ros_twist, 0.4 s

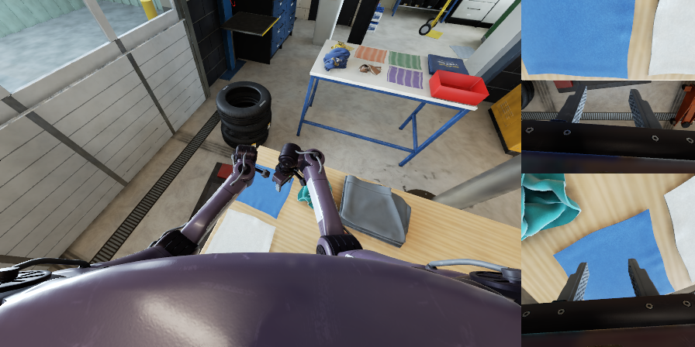R 493 -100 953, 0 0 -100, -70 72 0, 53. L 512 79 952, 7 13 -99, -88 47 0, 57. Base. Head 0 58. Camera 123 0 1639, 53 0 -85, 0 -100 0

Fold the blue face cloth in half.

right_twist: {linear: {x: 0.008, y: -0.003, z: 0.003}, angular: {x: 0.00, y: 0.00, z: 0.18}}
right_gripper: {position: 0.053}
left_twist: {linear: {x: 0.032, y: 0.000, z: 0.004}, angular: {x: 0.01, y: 0.00, z: 0.03}}
left_gripper: {position: 0.057}
cmd_vel: {linear: {x: 0.000, y: 0.000}, angular: {z: 0.000}}
head: {pan: 0.00, tilt: 0.00}
